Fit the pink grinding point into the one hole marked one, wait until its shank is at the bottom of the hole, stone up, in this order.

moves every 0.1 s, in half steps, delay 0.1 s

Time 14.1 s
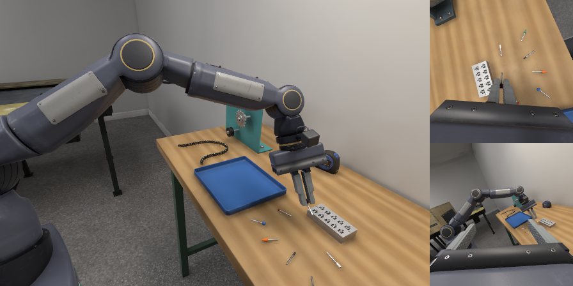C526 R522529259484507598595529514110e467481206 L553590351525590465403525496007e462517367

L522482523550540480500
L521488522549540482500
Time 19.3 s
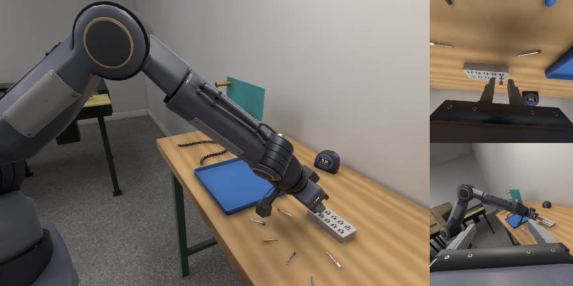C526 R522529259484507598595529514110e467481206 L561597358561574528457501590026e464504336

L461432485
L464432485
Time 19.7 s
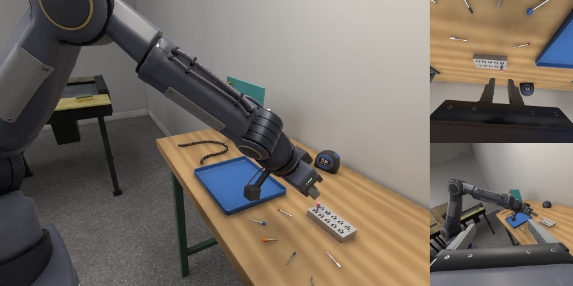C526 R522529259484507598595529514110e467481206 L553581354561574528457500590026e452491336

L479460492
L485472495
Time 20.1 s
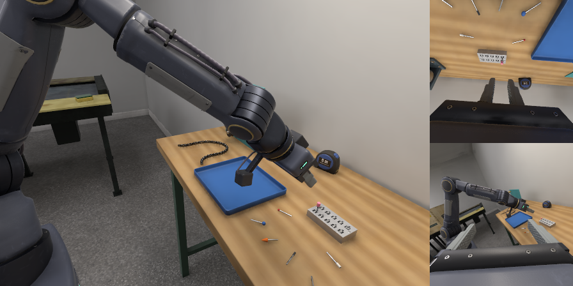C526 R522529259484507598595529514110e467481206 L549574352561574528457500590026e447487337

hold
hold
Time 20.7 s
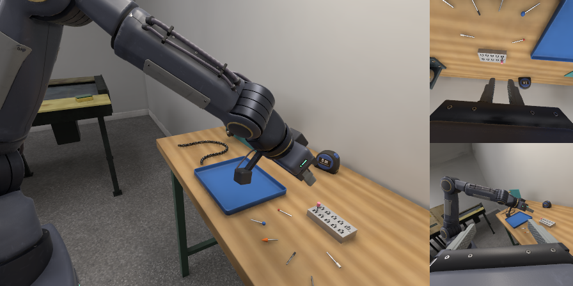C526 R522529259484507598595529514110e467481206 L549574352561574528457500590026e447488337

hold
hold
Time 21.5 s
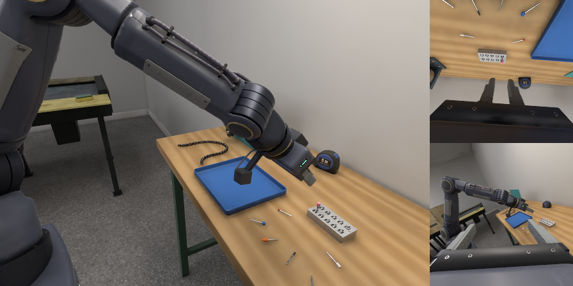C526 R522529259484507598595529514110e467481206 L549574352561574528457500590026e447488337

done
